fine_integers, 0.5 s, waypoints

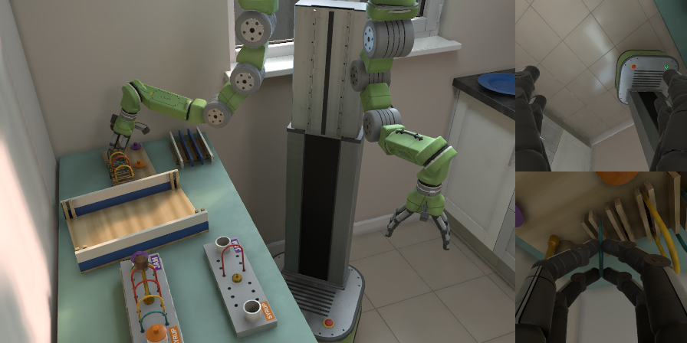R 188 -728 74, 14 -39 -91, 95 33 0, 0, tips 18 -7 146, 18 8 146, -18 8 146, -18 -8 146. L 370 377 128, 0 0 -100, 0 -100 0, 126, tips 18 74 147, 18 -74 147, -18 -74 147, -18 74 147. Base. Camera 1428 335 974, -78 -31 -55, -36 93 -1
18776,-72849,7432,16132,22612,-3414,0,1836,-738,14626,1842,797,14626,-1842,804,14623,-1842,-823,14609,37038,37686,12759,-31400,8,24,12610,1844,7401,14657,1842,-7409,14653,-1842,-7409,14653,-1842,7409,14653,0,0,0

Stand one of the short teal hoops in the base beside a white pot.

18843,-72855,9932,16123,22613,-3420,0,1834,-110,14332,1842,-104,14226,-1842,-194,14168,-1842,179,14138,37038,37713,12748,-31411,8,10,12610,1843,7402,14656,1842,-7410,14652,-1842,-7410,14652,-1842,7410,14652,-15,-4,-2
